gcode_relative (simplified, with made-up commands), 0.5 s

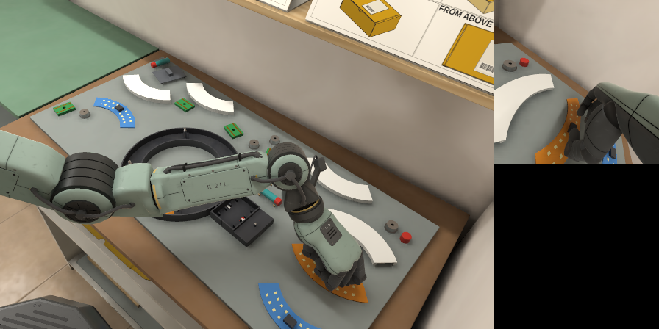R 254 -765 799, 0 0 -100, -50 -87 0, 17, tips 22 31 129, 23 82 130, 8 52 89, -13 48 80. Base. Camera -176 -660 1510, 68 12 -72, 22 -97 5

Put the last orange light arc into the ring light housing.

G91 G1 X0.7 Y-0.2 Z-23.1 A0.0 B0.0 C0.0 S17.5
